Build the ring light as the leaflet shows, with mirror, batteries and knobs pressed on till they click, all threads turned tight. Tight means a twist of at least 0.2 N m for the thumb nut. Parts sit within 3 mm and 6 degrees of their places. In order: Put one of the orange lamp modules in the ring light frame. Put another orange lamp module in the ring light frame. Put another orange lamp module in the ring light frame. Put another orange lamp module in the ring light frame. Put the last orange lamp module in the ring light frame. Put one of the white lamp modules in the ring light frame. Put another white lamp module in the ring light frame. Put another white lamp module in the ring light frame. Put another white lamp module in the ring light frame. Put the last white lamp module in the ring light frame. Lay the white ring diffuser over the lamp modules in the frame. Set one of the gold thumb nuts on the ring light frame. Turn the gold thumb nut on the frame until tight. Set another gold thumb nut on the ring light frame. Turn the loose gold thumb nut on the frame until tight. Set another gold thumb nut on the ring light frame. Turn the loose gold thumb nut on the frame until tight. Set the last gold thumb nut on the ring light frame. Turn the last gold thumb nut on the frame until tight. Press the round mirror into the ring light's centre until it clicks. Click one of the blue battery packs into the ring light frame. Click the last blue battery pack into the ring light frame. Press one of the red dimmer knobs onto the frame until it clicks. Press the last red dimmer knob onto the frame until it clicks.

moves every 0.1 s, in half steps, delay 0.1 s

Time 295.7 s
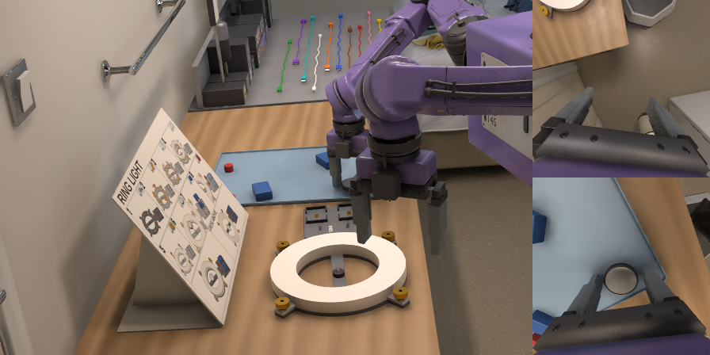C525 R521716691500600500587500451067e578631745 L523652508500600500587500451094e605601490

hold
R500496500
R499476498
R494454494500498500500
R474440471500492500500
R450442443500488500500
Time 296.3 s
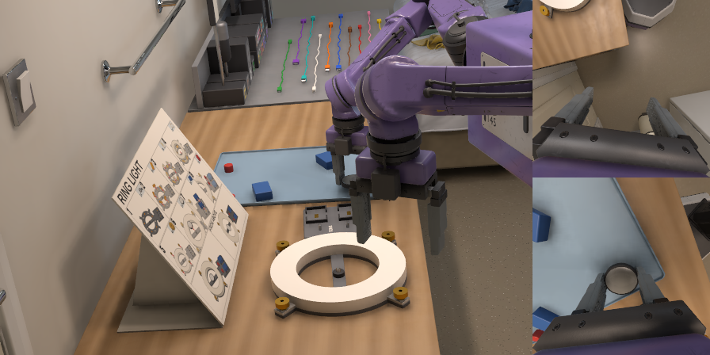C525 R520712691500600500588500452053e579631745 L523652508500600500587500451094e605601490

R428460414500484500500
R416480401500482500500
R411494394500482500500
R413498392498482501500
R419498385499482503500
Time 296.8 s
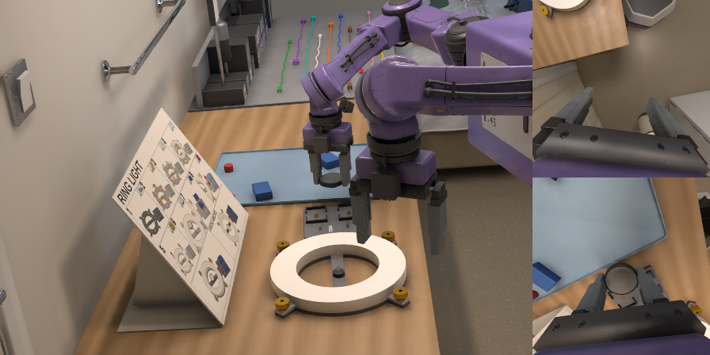C525 R507705675501600500592500461053e558639740 L523652508500600500587500451094e605601490

R428500380499482503500e386546419
R444500373501484502500
R461500367501484502500
R481500363499482503500
R499500361499482503500e428524401
